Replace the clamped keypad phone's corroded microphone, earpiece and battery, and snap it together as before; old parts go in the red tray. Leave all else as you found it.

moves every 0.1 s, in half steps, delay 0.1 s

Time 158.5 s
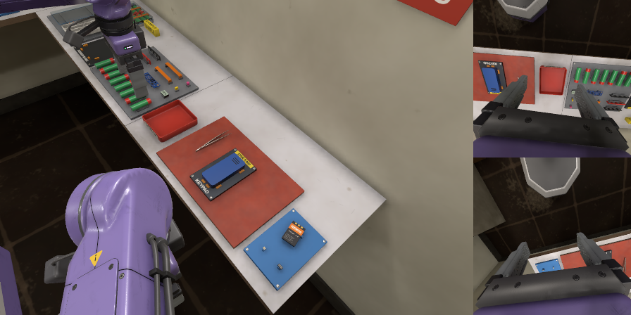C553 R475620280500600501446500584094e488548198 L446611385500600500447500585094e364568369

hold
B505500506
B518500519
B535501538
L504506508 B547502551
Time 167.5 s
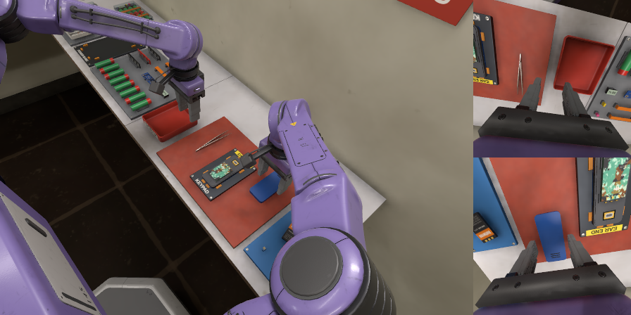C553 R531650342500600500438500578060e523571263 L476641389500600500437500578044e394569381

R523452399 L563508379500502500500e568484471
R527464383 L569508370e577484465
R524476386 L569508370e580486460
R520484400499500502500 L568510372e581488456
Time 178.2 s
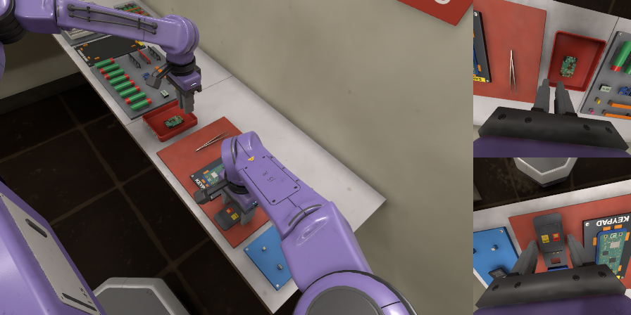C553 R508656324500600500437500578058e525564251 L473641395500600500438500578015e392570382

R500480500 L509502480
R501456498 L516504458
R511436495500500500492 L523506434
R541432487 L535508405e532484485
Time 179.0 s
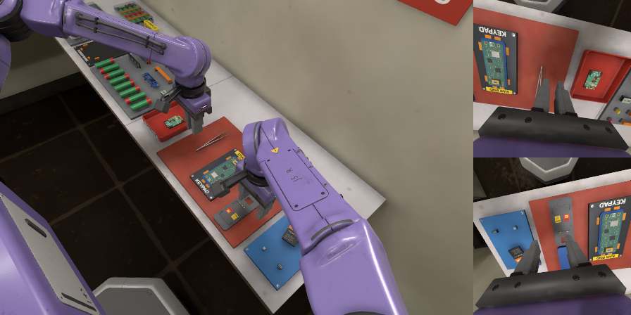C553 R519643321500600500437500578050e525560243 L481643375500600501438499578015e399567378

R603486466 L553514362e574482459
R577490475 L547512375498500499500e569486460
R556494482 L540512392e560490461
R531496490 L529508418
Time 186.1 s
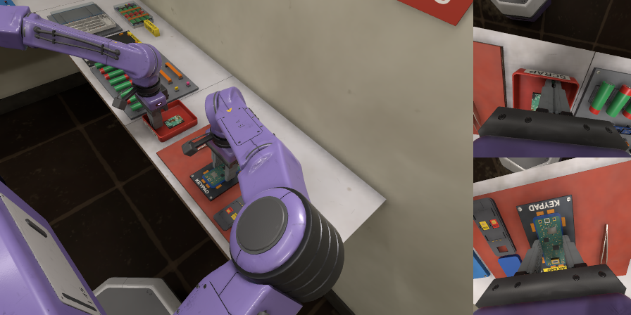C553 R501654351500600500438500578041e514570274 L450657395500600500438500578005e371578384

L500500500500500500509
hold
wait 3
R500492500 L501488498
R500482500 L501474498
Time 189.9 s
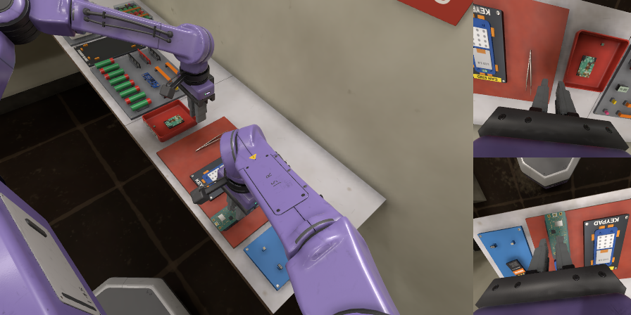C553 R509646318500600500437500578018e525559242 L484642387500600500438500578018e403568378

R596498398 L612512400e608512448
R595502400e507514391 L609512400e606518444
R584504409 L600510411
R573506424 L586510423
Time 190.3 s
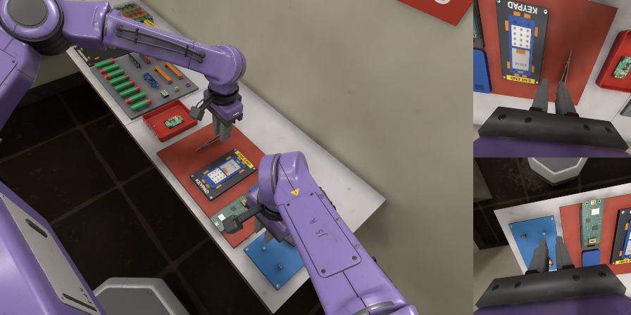C553 R524645304500600500437499578018e528561225 L501644372499600500438499578018e419570371

R550512447498502499500 L562514445
R530518467 L537518467
R513516485 L517516485
hold
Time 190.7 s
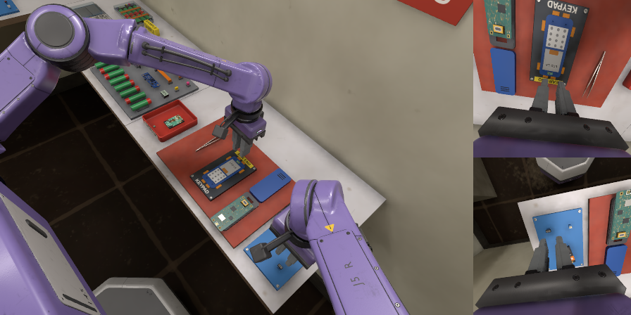C553 R533646294500600500438500578018e528563215 L512646362499600500438500578018e430573364

hold
hold
hold
hold
hold
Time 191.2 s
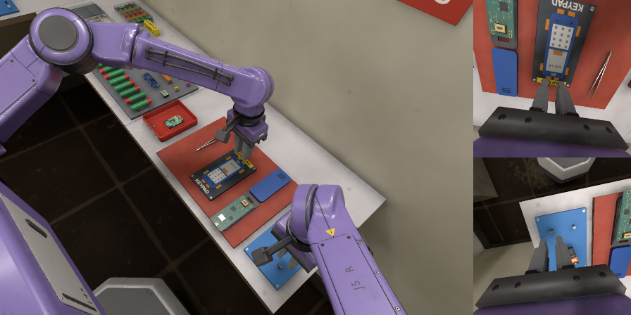C553 R534647293500600500438500578018e528564214 L513647361500600500438500578018e431573363

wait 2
R500508500 L500506500
R500516500 L500514500
R500528500 L500528500
R500536500 L500536500
R500536500 L500536500
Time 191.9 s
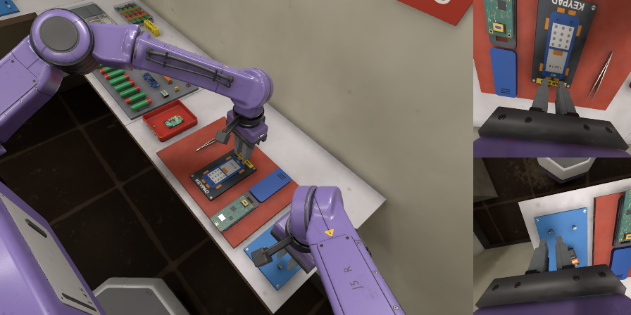C553 R534649293500600500438500578018e528564215 L513648361500600500438500578018e431574364

R500530500 L500530500
hold
hold
hold
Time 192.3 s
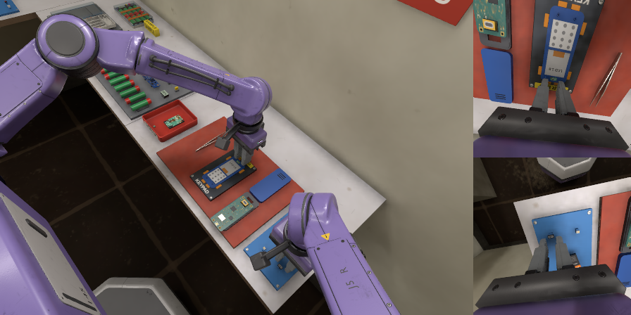C553 R534654293500600500438500578018e530566216 L513653361500600500438500578018e432576364

hold
R500500500502498501491 L500500500500500500491
hold
hold
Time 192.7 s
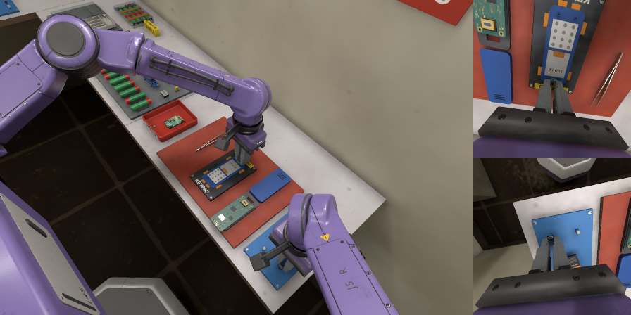C553 R534655293500600500438500578011e530566216 L513654361500600500438500578011e432576364

R500500500500500500500
R499500502500500500497 L500500500500500500497
R499500502500500500506 L500500500500500500506
hold
hold
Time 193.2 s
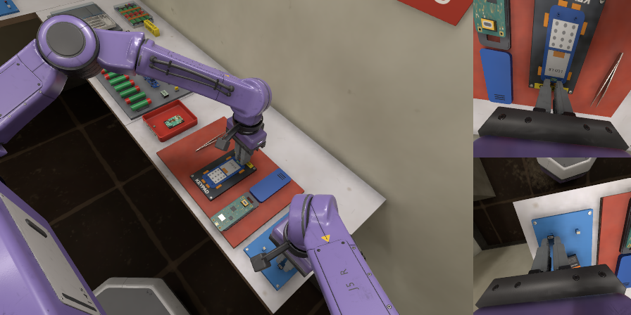C553 R534655293500600500437500578011e530566216 L513654361500600500438500578011e432576364

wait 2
R498490499 L498494499
R499476502 L498484499e494498505
R496452509 L496462502
R492436526 L488446507
R482444563498500499500 L459448521
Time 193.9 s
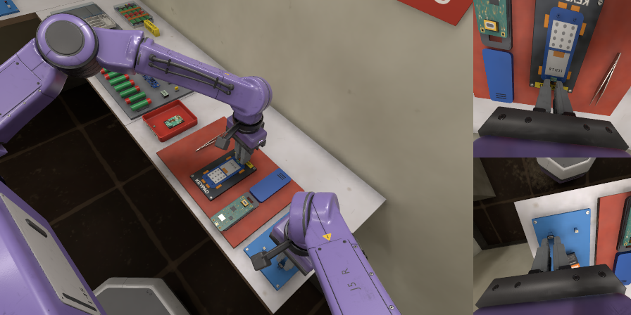C553 R534652293500600501437499578011e529565215 L513652361500600500438500578011e432575364

R470462601 L426460537
R460482633 L396478553e401462553
R454494650 L379492560e386470560
R450500655 L371498562e379480558
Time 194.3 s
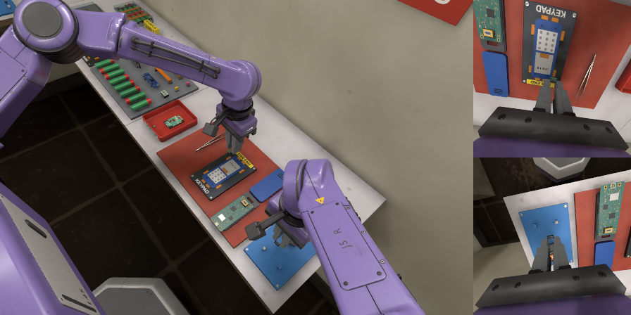C553 R531645305500600499438501578011e528561227 L505645365500600501438500578011e423569368

R449502657 L368502563e375486553
R450502655 L368502563e372494546
R449502657 L368502563
R450502655 L367504564
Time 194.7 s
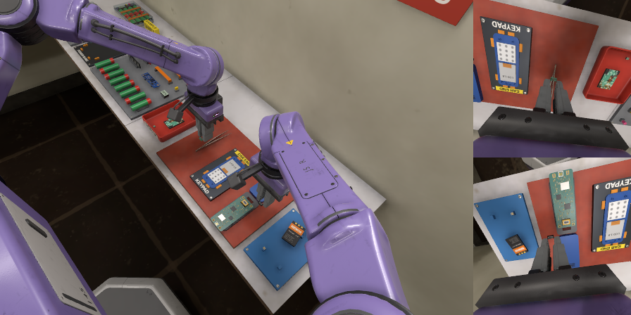C553 R523644328500600499437501578011e525562250 L485645375501600500438500578011e404567377

R453504652 L371504562
R458510636 L384504554e384520518
R463520615 L401502546
R476528578 L426502534
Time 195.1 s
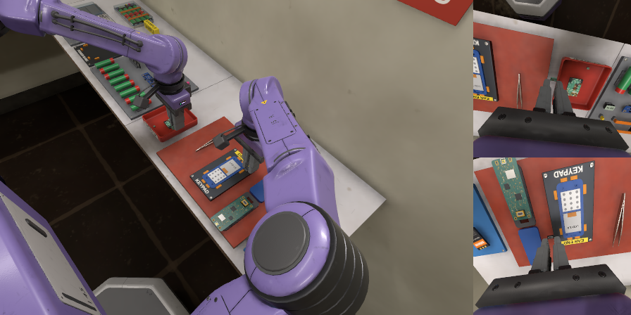C553 R516645351500600499437501578011e516569270 L466645384501600500438500578011e384568381

R487532544 L450502524
R496524519 L472500512
hold
hold
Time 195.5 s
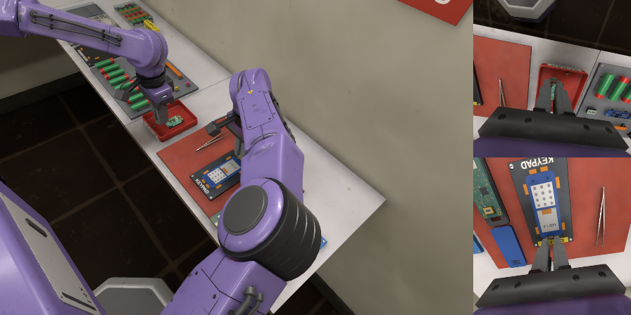C553 R513649361500600500437500578011e511575279 L456645389500600500438500578011e375570382

L499500502
hold
hold
L500500500
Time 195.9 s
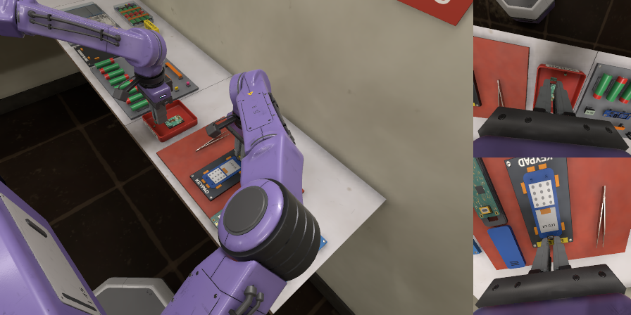C553 R513650361500600500437500578011e511576280 L455645389500600500438500578011e374570382

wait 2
R500508500 L500510500
R503516499 L500522500
R503522499 L500544500
R503522499 L500560500
R500518500 L500562500e508524513
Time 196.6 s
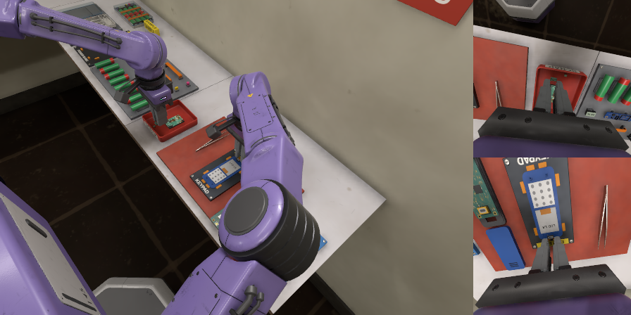C553 R513652361500600500437500578011e512577280 L455648389500600500438500578011e375571382

R500514500 L500550500
L498532499
hold
hold
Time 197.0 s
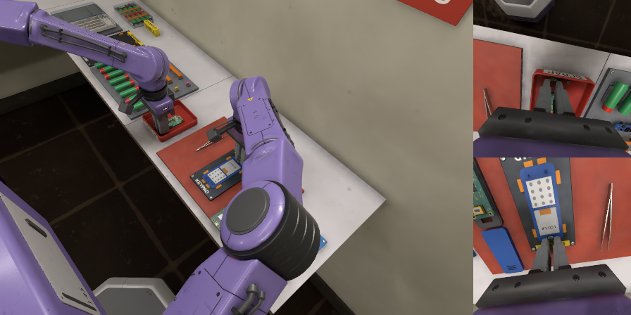C553 R513654361500600500437500578011e512578280 L455656389500600500438500578011e376574384

L500502500500500500510
L500500500500500500509
hold
hold
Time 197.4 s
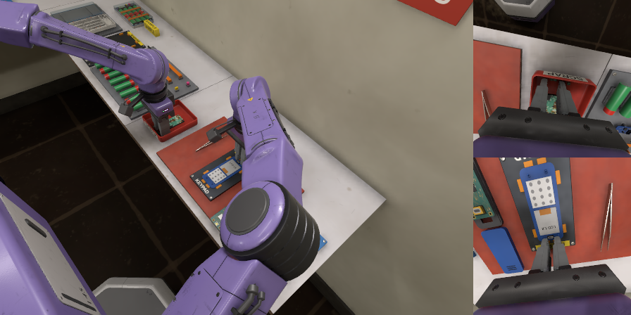C553 R513654361500600500437500578011e512578280 L455657389500600500438500578020e376574384

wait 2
R500502500500500500510 L502492501
R500502500500500500507 L502478501
L502454501
L508434503500500500530
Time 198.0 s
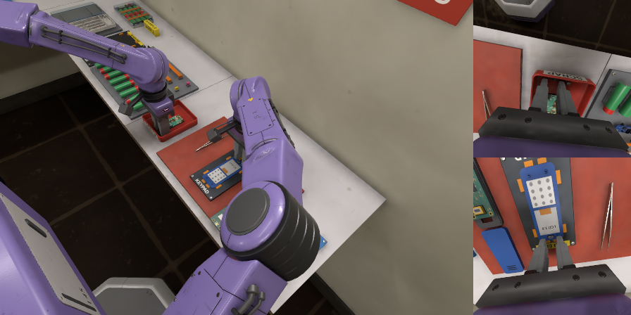C553 R513654361500600500437500578018e512578280 L455656389500600500438500578020e376574384

L538424511
L569428523e557474491
L589444529
L592462529
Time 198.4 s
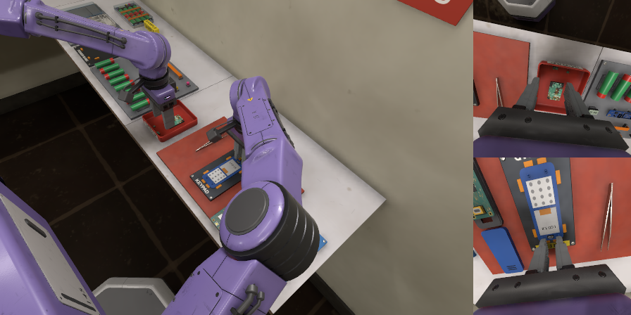C553 R513654361500600500437500578018e512578280 L459646391500600500438500578050e379570382

L575478525
L555488518
L532494510
hold
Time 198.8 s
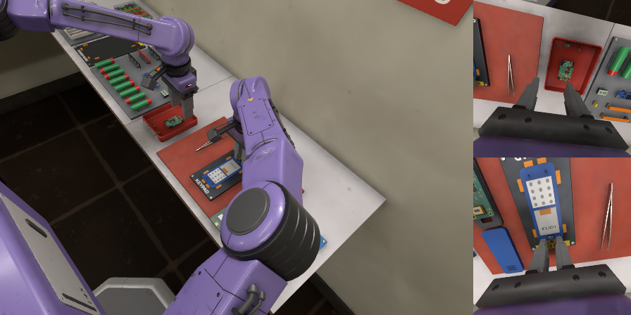C553 R513654361500600500437500578018e512578280 L471641395499600500438500578050e391568381

L506498502
hold
hold
R500494500
R498482499
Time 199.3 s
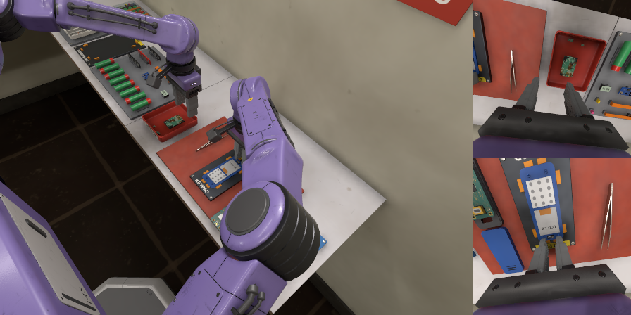C553 R513654361500600500437500578018e512578280 L473641395500600500438500578050e393568381

R497462493e495472489
R496444481500500500532
R490446450
R485460415
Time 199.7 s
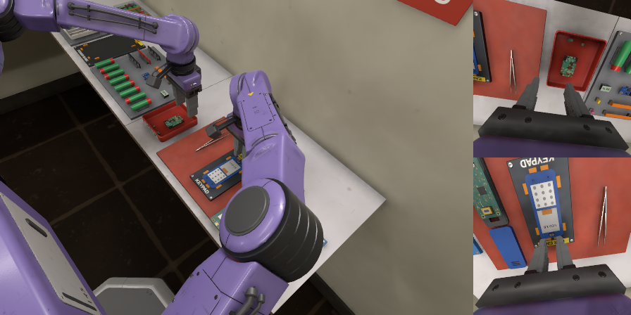C553 R513648360500600500437500578036e512575279 L473641395500600500438500578050e393568381

R478478386
R474490368
R472498363
R471500364e532454389
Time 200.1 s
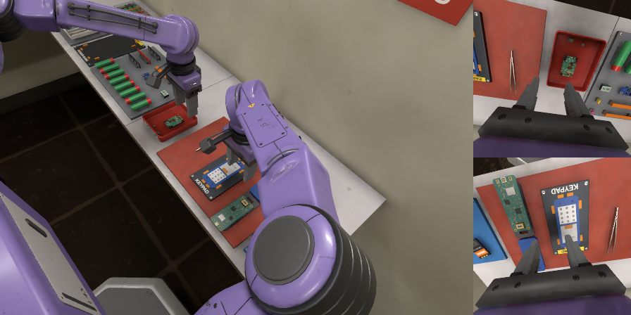C553 R510645344500600500437500578050e517565266 L474641395500600500438500578050e393568381

R474504378
R478506398
R483514428
R490518457
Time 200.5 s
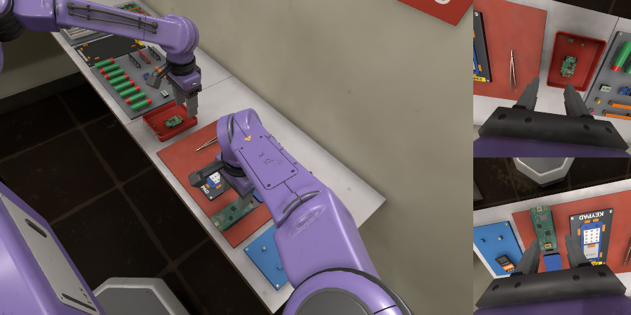C553 R506645326500600501437500578050e522559251 L473641395500600500438500578050e393568381

hold
R498510492
hold
hold
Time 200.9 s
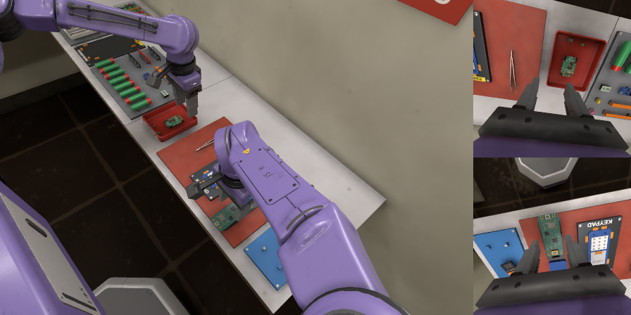C553 R506647322500600500437500578050e523559247 L473641395500600500438500578050e393568381

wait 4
R500500500
hold
hold
R500506500
R500516500
R500528500
R500536500500502500500
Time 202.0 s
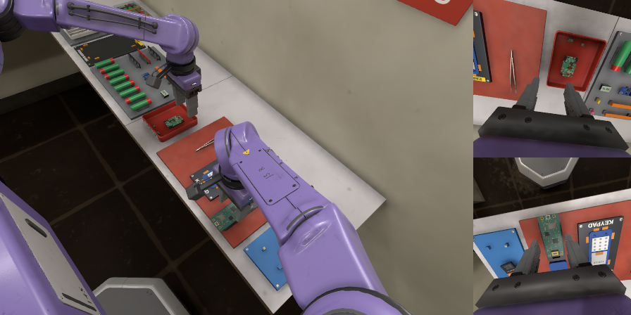C553 R506648322500600500437500578050e523560247 L473641395500600500438500578050e393568381

R500536500
R500530500
hold
R500510500
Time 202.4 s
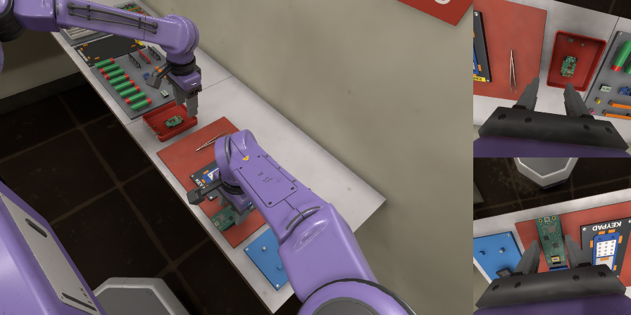C553 R506653322500600500438500579050e524562249 L474641395500600500438500578050e393568381

hold
hold
hold
R500500500500500500487
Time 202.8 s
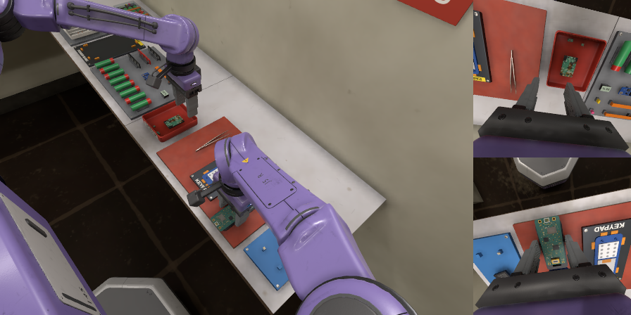C553 R506655322500600500438500578050e525562249 L473641395500600500438500578050e393568381

hold
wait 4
R500490500
R500478500
R498456506
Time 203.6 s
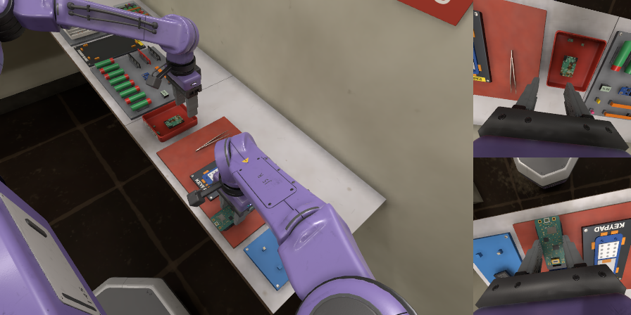C553 R506655322500600500438500578041e525562249 L473641395500600500438500578050e393568381

R496440517
R491444552
R485460589
R479480619e457514602
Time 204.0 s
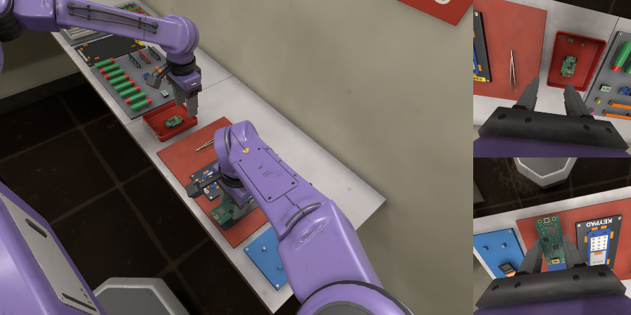C553 R505647324500600500438500579041e523560249 L474641395500600500438500578050e393568381

R477494634e452526613
R479508624e454534604
R481520603
R488528567
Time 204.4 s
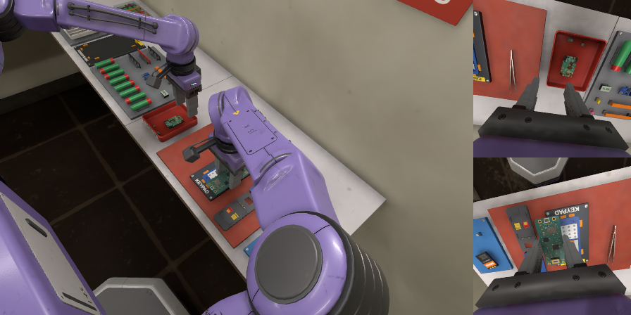C553 R502645343500600499438501579041e516563265 L473641396500600500438500578050e393568381

R493530539
R499522516
hold
hold
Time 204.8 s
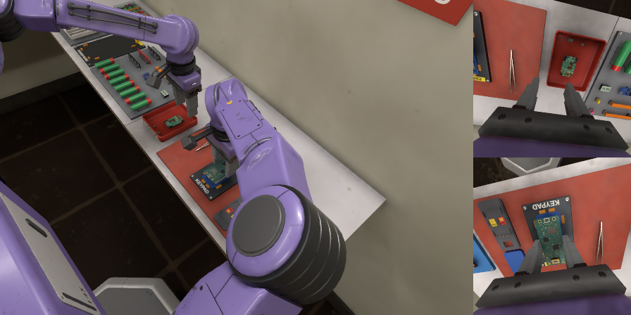C553 R501649351500600500438500579041e513568273 L473641395500600500438500578050e393568381

hold
hold
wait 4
R500508500
R500516500
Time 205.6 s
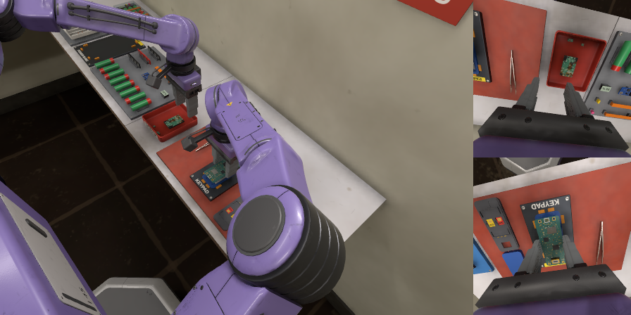C553 R501650351500600500438500578041e513568273 L473641395500600500438500578050e393568381

R500522500
R500522500
R498518499
R500512500
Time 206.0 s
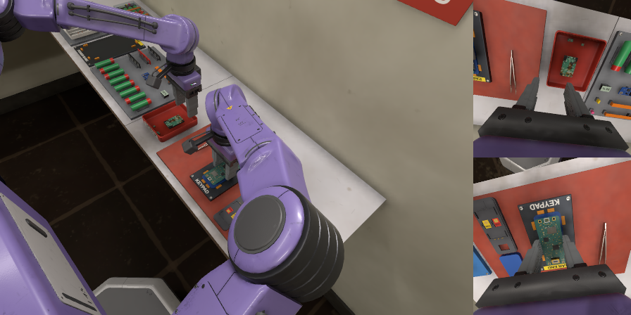C553 R501653351500600500438500579041e514569273 L473641395500600500438500578050e393568381

hold
hold
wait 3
R500500500500500500510
R500500500500500500509
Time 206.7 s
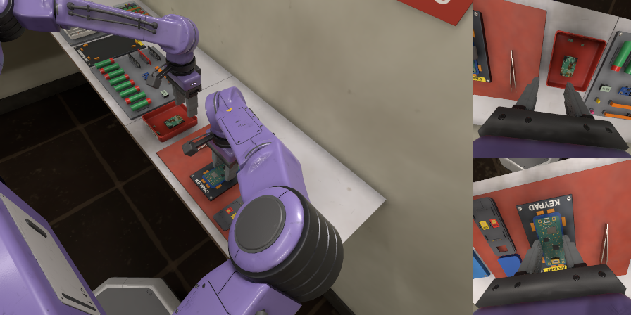C553 R501654351500600500438500578041e514570274 L473641395500600500438500578050e393568381

hold
hold
R498496499
R498486499
R502470494
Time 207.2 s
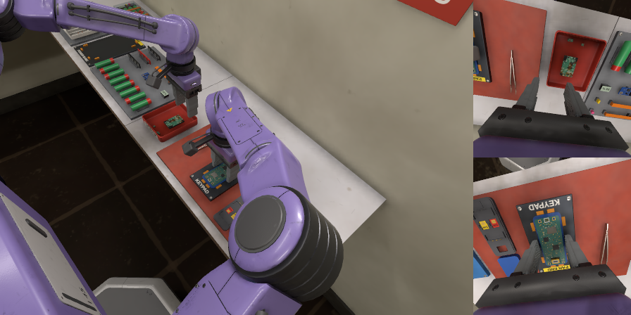C553 R501654351500600500438500578050e514570274 L473641395500600500438500578050e393568381

R506448487
R519444462500500500465
R534456429e528458427
R550474398e542460403
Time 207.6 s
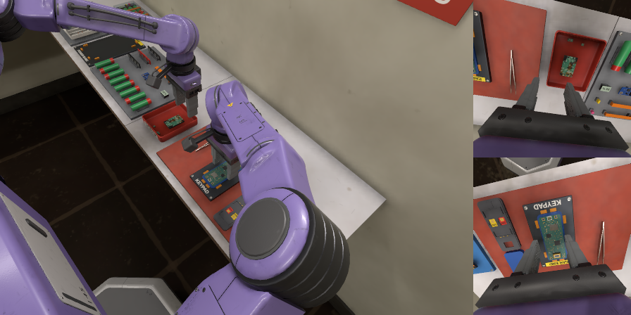C553 R501648350500600500438500578036e514567271 L473641395500600500438500578050e393568381

R559490378e547464385
R564496367500500500500e547472375
R565500365e542480371
R563502364e537488368
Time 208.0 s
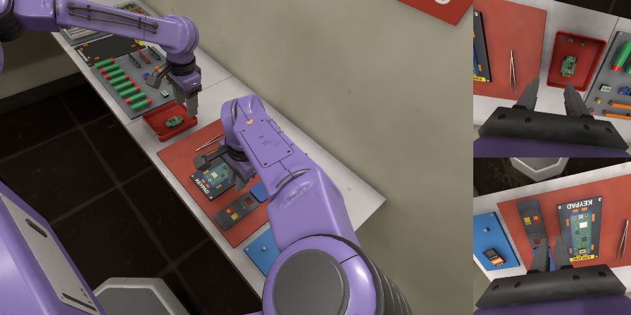C553 R510645334500600501438500578015e521561255 L474641395500600500438500578050e393568381

R562502366e530494368
R559504374e521500374
R552504388
R540510413
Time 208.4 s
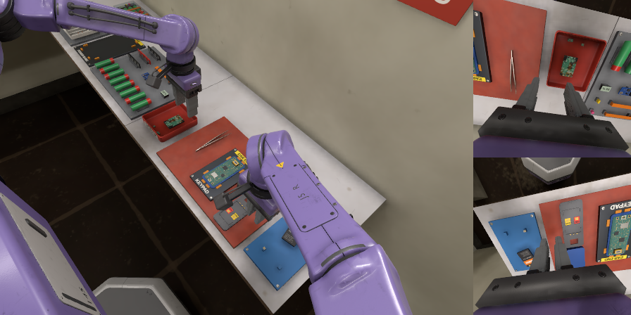C553 R520645314500600501438499578015e526559235 L474641395500600500438500578050e393568381

R527516443
R514518469
R507514486
R502508494
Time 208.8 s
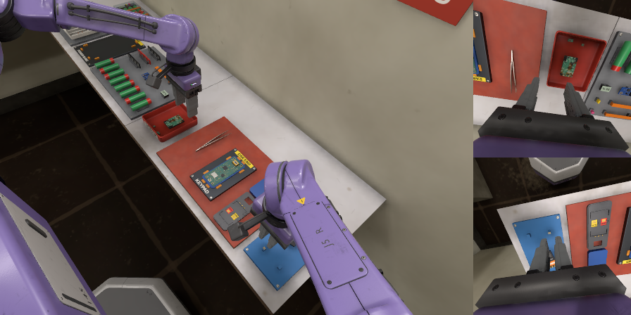C553 R525647303500600501438499578015e528561224 L473641395500600500438500578050e393568381

hold
hold
hold
hold
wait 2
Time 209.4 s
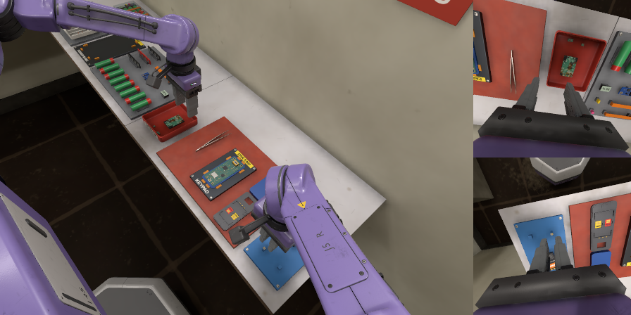C553 R525648302500600500438500578015e528561224 L473641395500600500438500578050e393568381

hold
R500506500
R500516500
R499528502
R499536502
R500534500
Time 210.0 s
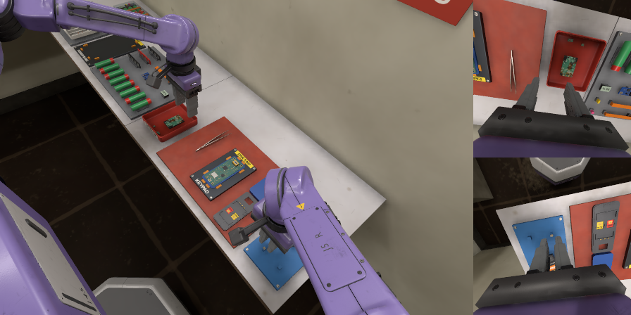C553 R525650302500600500438500578015e528562224 L473641395500600500438500578050e393568381

R500528500
R500518500
R500510500
hold
